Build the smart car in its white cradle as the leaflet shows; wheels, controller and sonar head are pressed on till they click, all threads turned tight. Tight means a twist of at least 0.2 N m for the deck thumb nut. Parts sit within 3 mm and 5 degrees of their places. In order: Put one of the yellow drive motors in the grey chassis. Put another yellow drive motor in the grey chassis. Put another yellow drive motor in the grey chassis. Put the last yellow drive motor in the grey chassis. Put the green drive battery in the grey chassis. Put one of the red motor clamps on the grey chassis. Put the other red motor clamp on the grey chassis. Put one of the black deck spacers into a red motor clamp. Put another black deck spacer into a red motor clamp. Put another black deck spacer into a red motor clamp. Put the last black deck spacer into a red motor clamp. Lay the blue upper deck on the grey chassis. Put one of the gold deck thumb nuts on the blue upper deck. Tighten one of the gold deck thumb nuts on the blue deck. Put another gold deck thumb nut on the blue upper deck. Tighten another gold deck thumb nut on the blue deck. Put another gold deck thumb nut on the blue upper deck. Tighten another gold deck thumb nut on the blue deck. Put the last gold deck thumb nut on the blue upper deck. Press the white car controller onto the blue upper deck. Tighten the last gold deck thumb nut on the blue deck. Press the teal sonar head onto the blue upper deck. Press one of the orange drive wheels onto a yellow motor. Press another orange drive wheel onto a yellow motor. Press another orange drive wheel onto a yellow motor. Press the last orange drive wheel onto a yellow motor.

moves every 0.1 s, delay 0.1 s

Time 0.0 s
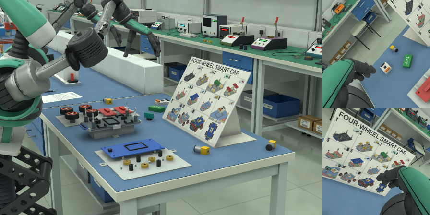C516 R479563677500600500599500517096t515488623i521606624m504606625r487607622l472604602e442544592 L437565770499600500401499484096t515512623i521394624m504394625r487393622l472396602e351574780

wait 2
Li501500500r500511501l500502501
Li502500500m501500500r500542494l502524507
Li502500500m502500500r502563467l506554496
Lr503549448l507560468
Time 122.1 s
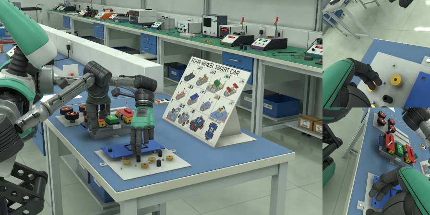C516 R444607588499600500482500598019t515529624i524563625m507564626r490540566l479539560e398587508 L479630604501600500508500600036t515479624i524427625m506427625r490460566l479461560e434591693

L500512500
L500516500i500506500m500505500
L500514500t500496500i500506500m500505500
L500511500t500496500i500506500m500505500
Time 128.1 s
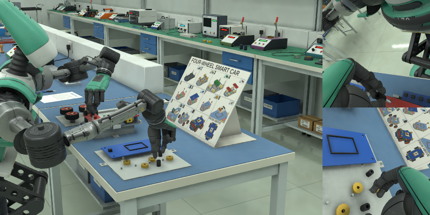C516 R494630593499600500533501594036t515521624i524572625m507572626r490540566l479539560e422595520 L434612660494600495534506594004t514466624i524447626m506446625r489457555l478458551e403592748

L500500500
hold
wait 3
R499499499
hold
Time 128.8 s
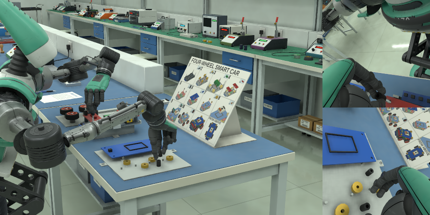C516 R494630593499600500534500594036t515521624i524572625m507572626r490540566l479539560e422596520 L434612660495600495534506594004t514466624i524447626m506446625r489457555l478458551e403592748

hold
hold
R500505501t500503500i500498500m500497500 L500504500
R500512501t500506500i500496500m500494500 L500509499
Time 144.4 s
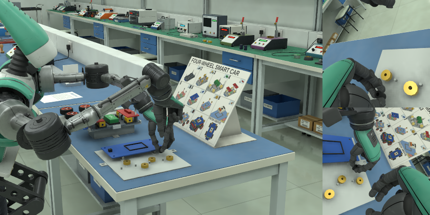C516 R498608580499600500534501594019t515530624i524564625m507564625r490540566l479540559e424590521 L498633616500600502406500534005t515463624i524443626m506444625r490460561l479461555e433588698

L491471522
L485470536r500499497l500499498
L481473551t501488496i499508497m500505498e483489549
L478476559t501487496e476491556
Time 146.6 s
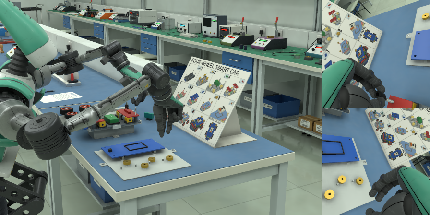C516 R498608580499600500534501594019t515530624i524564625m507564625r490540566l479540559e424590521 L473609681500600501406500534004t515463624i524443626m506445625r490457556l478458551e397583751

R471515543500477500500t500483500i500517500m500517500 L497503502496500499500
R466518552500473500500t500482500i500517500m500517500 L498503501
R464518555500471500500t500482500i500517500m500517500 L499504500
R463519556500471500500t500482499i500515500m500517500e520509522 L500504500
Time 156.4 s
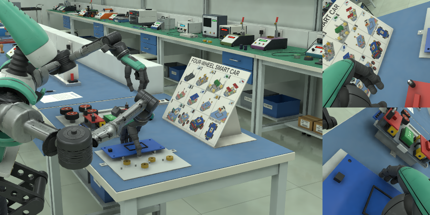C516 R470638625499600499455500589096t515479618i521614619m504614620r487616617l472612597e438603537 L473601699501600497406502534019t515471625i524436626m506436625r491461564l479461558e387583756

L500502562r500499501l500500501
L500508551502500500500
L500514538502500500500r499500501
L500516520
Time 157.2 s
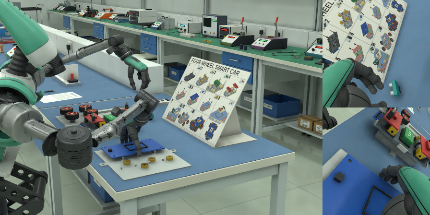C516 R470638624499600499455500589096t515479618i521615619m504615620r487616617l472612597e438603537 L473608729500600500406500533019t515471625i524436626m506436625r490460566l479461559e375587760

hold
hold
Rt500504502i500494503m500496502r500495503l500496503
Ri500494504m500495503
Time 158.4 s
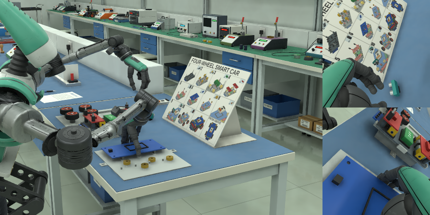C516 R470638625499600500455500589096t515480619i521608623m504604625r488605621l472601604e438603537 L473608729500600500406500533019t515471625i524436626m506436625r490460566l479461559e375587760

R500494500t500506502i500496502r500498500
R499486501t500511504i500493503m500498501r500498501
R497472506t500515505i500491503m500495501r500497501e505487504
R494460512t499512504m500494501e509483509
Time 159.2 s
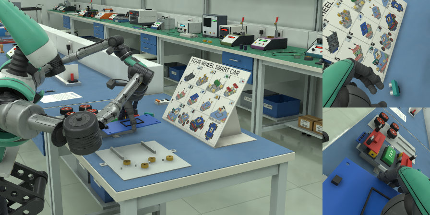C516 R466618632500600499455501589096t516483621i521607624m504605626r487605621l472598605e443595543 L473608729500600500406500533019t515471625i524436626m506436625r490460566l479461559e375587760

R479462542e514480535
R477474549e513483538
R474490555e511489541 Le500498500
R473499558e509492544
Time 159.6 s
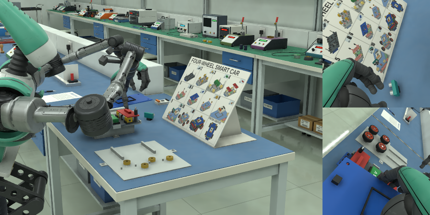C516 R458601651500600499455501589096t516483621i521607624m504605626r487605621l472598605e449587556 L473608729500600500406500533019t515471625i524436626m506436625r490460566l479461559e375587760

R472506558501499500500t497509502i500490503m500493500e506495544
R474511553e504498541
R480517541e502503531
R488521527e501506519
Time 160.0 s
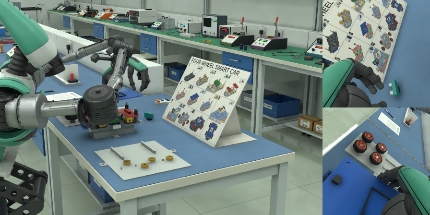C516 R447604673499600499454501589096t516483621i521607624m504605625r487605621l472598605e452584574 L473608729500600500406500533019t515471625i524436626m506436625r490460566l479461559e375586760

R494519513
R498514504
R499507500
Rt496509502m501493501r501496501
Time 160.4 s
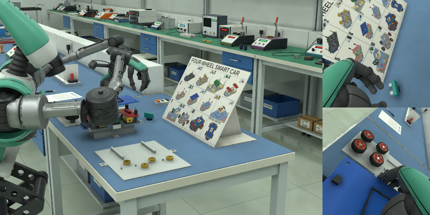C516 R445611679499600499454500589096t516483621i521607624m504605625r487605621l472598605e452587579 L473608729500600500406500533019t515471625i524436626m506436625r490460566l479461559e375587760

hold
hold
R501502500500500501500
R501504500499500502500
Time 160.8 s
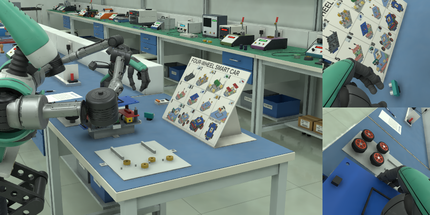C516 R445611679499600500454500589096t514483620i521606624m505604625r488605621l472598605e452587579 L473608729500600500406500533019t515471625i524436626m506436625r490460566l479461559e375587760

R501506501498500503500t499509502r500496501
R500506501498500503500
R500505500
R500504500
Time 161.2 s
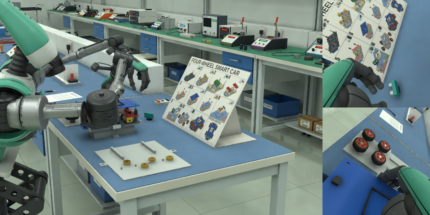C516 R445614679495600497454500589096t515483621i521606624m505604625r488605621l472598605e452589580 L473608729500600500406500533019t515471625i524436626m506436625r490460566l479461559e375587760

R500503500
R500504500
R500505500
R500506500t499508502m500493501
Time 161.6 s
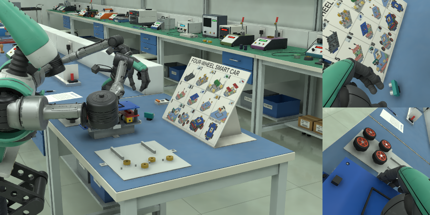C516 R446616679495600497454500589096t515483621i521606624m505604625r488605621l472598605e452590580 L473608729500600500406500533019t515471625i524436626m506436625r490460566l479461559e375587760

R500505500
R500504499
hold
hold
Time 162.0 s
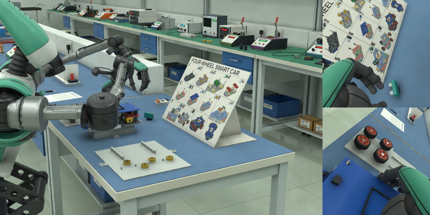C516 R446618679495600497454500589096t515482621i521606624m504604626r488605621l472598605e452591580 L473608729500600500406500533019t515471625i524436626m506436625r490460566l479461559e375587760

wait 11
Rt499508502r500495501
hold
hold
Rt499506501i500493502m500495500r500496501 Lt500501500i500499500m500498500
Rt500502501i500498501m500498501r500499500 Lt500507500i500493500m500493500
Rt500499500i500501500m500501500r500501500 Lt500512500i500488500m500487500
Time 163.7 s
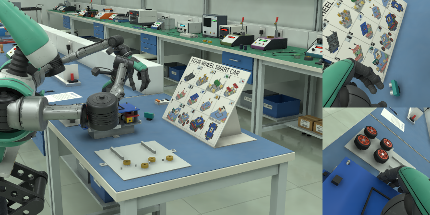C516 R446618679495600497454500589096t516482620i521606624m504604625r488605621l472598605e452591580 L473608729500600500406500533021t515471625i524435626m506435625r490460566l479461559e375587760

R500499500t500499499i500501499r500502500 Lt500512500i500488500m500488500
R500495500t500499499i500501499m500502499r500502500l500502499 Lm500493500
R500488499t500498498i500502498m500503499r500502499l500503498
R500478496500501500500t500496497i500508495m500507496r500506497l500506497
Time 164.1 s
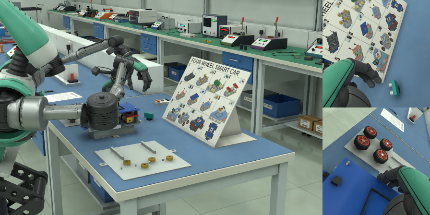C516 R446616679495600497454500589096t516479619i521606624m504606625r488607621l472599605e452591580 L473608729500600500406500533047t515484625i524422626m506422625r490460566l479461559e375587760

R501472490500502500500t500498499i500510494m500508496r500508496l500510494 L501500499
R503475476500505500500t500501500i500508495e499488478 L504500492500501500500
R506482462500507500500t499502501i500504497r500503498e498492462 L508501481
R510490448500510500500t500501500i500503497l500505496e494498446 L515502464501502500500
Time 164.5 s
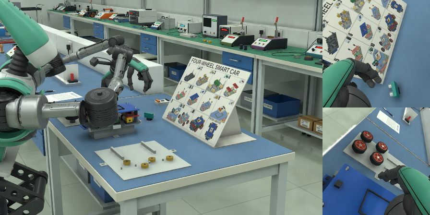C516 R446607673496600498458500591096t516478618i521612622m504614621r488615617l472609599e452587576 L474608728500600500406500534047t515484625i524422626m506422625r490460566l479461559e376587759

R512496439500511500500i500503497 L522503450501503500500
R513498435500512499500t501500500 L527503441500504500500
R512499435500512499500t500501500i501503497 L527504438500504500500e545496482
R512498436500512500500e472503440 L527504437500504500500e545495478
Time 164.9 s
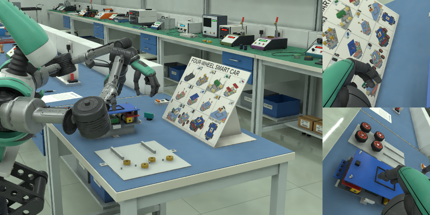C516 R451605649497600499473500596096t516479618i520611622m504615621r488616617l473610598e448587553 L483609707499600501408499538048t515484625i524422626m506422625r490460566l479461559e388586756

R512498436500513500500t499500500 L528503437500504499500e546495473
R512498436499513500500 L527504436499504499500e545497469
R511499436499512500500 L524505436500504499500e541497467
R512499436499512500500 L517506436500504499500e537498466
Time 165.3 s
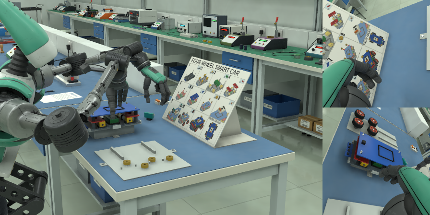C516 R455605623497600500490500600096t515479618i521614619m504615621r488616617l473611598e434589530 L494611682499600501410499543048t515484625i524422626m506422625r490460566l479461559e407584745

R512498436499512499500 L510508435500504499500e532498466
R512498436499512499500 L501510434499504500500e527499467
R512498436499512499500 L495511434500504499500e524499467
R512498436499512500500 L492512433500504499500e523500465
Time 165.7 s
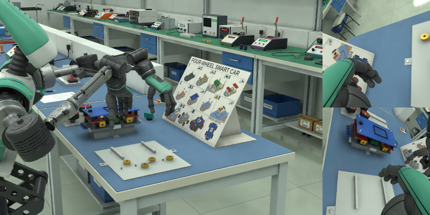C516 R459604600498600500505500600096t515479618i521614619m504615621r488616617l473611598e415588515 L497614659499600501412499548048t515484625i524422626m506422625r490460566l479461559e420583730

R512499437499512500500 L492512432500504499500e521500463
R513499437500512499500 L493512433499504500500e520500458
R512499438499512499500 L492512434499504500500
R510503447499510500500 L491513435500504500500
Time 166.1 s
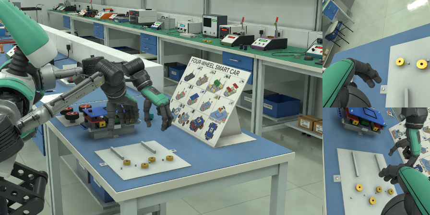C516 R465604571499600500524500597096t515479618i521614619m504615621r488616617l473611598e397587508 L494620628500600501415499553048t515484625i524422626m506422625r490460566l479461560e429583715

R508507460499508500500 L492515439500503500500
R505509476500505500500 L495519453500502500500
R502508489 L497521469499502499500
R500505498499501500500 L498518485e502506490
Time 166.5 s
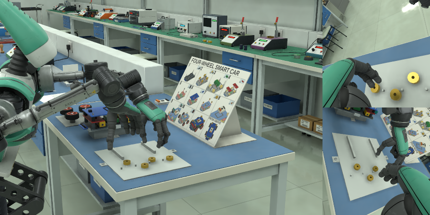C516 R467606557499600501534500594096t515479618i521614619m504615621r488616617l473611598e388585506 L491627606500600502418499557048t515484625i524422626m506422625r490460566l479461560e433585696

R500502500 L499514495
L500507500
L500503501
hold
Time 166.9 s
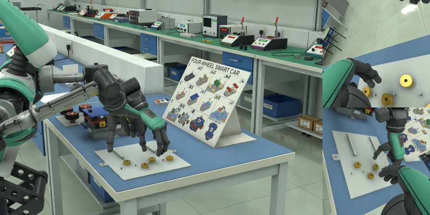C516 R467607556499600499534501594096t515479618i521614619m504615621r488616617l473611598e388585506 L491632604501600501418500557048t515484625i524422626m506422625r490460566l479461559e434587694

hold
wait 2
L499505500t500496500i500505500m500503500
L499511500t500490500i500510500m500509500
L499515501t500487500i500514499m500512500
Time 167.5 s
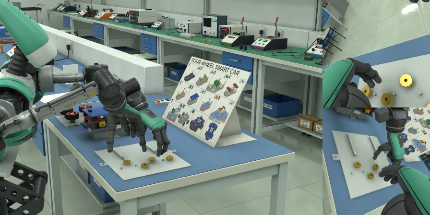C516 R467607556499600499534501594096t515479618i521614619m504615621r488616617l473611598e388585506 L491632604501600501418500557046t515484625i524423626m506423625r490460566l479461559e434588694

L500514501t500488500i499508500m500512500
L500510500t500495500i499507500m500506500
L500506500t500499499i500502499m500501499
Lt501494498i500504499m500502499r500500499l500500499
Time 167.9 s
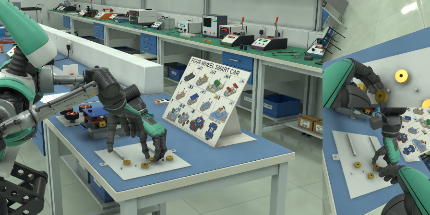C516 R467607556499600499534501594096t515479618i521614619m504615621r488616617l473611598e388585506 L490638604501600501418500558020t515471625i524435626m506436626r490460566l479461560e434590694

L500502500t501487496i499506498m500505498r500500497l501500498
Lt501486496i499507498m500506498l501500497
Lt501489497m500504498r500500497
L500500500t502488497i499507498m500505498r500500497l501499497
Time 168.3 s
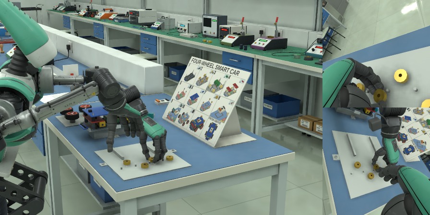C516 R467607556499600499534501594096t515479618i521614619m504615621r488616617l473611598e388585506 L490639604501600501418500558017t515469624i524437625m506437625r490460564l479461558e434591694

Lt501489497i499506498m500504498r500500497
Lm500504499r500500497l500500498
Lr500499497l500500498
L500498500
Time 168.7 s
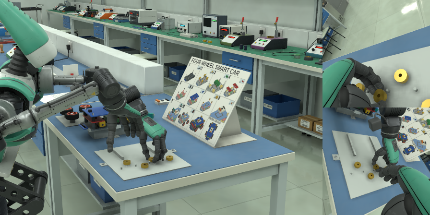C516 R467607556499600499534501594096t515479618i521614619m504615621r488616617l473611598e388585506 L490639604501600501418500558017t515469624i524437625m507437624r490460560l479460554e434591694

L500494500t502489497r500499498l500499498
L500488500
L499482502500499500500
L497477511500494500500i499506499r500499499l500499499e499485508
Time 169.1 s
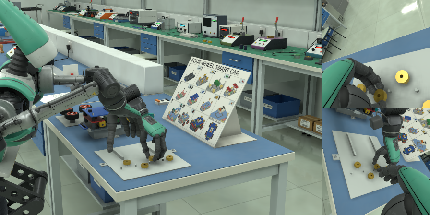C516 R467607556499600499534501594096t515479618i521614619m504615621r488616617l473611598e388585506 L491637604501600501418500558017t515469624i524437625m507437625r490459557l478460552e434590694

L494473524500488501500e497481518
L490473541500480501500e493480531
L487475554500473500500m499505498r500499499
L486477562501468500500t501487496i498508497
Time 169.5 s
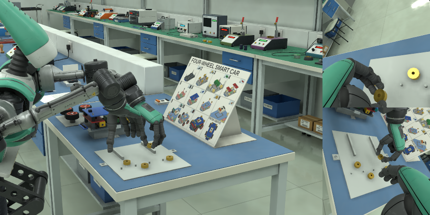C516 R467607556499600500534501594096t515479618i521614619m504615621r488616617l473611598e388586506 L489627612500600501410500544017t515469624i524437626m507437625r490458557l478459551e433584701

L485477565501467501500t502485495m500506497r499499499
L485477566501466501500i498508497m500507497e483484535
L485478566501466501500e481483533
L485478566501466501500r500499500e480485531
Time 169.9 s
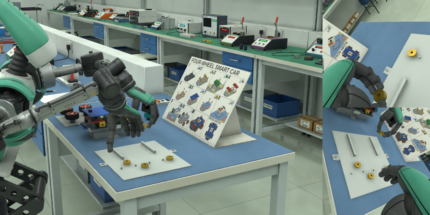C516 R467607556499600500534501594096t515479618i521614619m504615621r488616617l473611598e388585506 L483617638500600500400500501016t516468624i524437625m506438624r490457556l478459551e427578717

L484477566501466501500e480488528
L484478566501466501500e479490527
L485480563501468500500e476481523
L488488552501473501500e476476519
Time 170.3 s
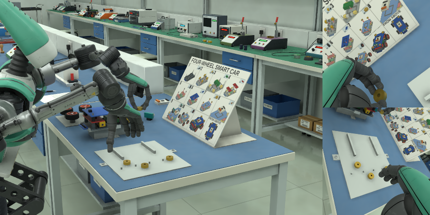C516 R467607556499600500534501594096t515479618i521614619m504615621r488616617l473611598e388586506 L477609664500600500410499456016t516468624i524437625m506438624r490457556l478459551e419573729

Re500500500 L491497539501479501500e479476512
L494506522501488501500t500486496i499509498e488485505
L498510510e494493502
L500506502500499500500t500491497i499507498m500504498e497496501
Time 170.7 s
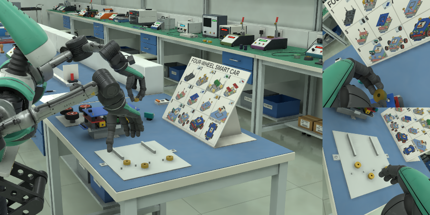C516 R467608556499600499534501594096t515479618i521614619m504615621r488616617l473611598e388586506 L473607680499600500427499431016t516468624i524437625m506438624r490457556l478459551e411565735

Li499506498
hold
hold
hold
